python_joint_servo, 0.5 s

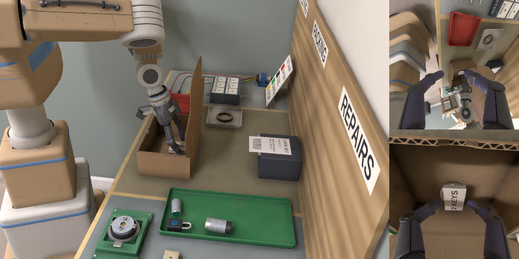R joints 86 -4 -124 83 -64 -19 113, 419 -113 844, 32 -14 -94, 40 92 0, 51, tips 0 -35 146, 0 33 146. L joints 75 54 -71 117 -68 2 -48, 379 192 1010, 14 -51 -85, 92 -24 30, 40, tips 0 29 146, 0 -28 146. Torso joints 571. Base. Camera 227 -957 1463, 22 80 -55, 96 -26 1
right.servo_j([1.505, -0.074, -2.170, 1.449, -1.109, -0.337, 1.979])
right.gripper.move(0.051)
right.move_thumb(0.000, -0.035, 0.146)
right.move_index(0.000, 0.033, 0.146)
left.servo_j([1.311, 0.950, -1.246, 2.047, -1.194, 0.033, -0.841])
left.gripper.move(0.040)
left.move_thumb(0.000, 0.029, 0.146)
left.move_index(0.000, -0.028, 0.146)
torso.move(0.571)
base.move(0.000, 0.000, 0.000)

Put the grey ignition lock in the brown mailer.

right.servo_j([1.540, -0.062, -2.151, 1.494, -1.136, -0.325, 2.003])
right.gripper.move(0.052)
right.move_index(0.000, 0.034, 0.147)
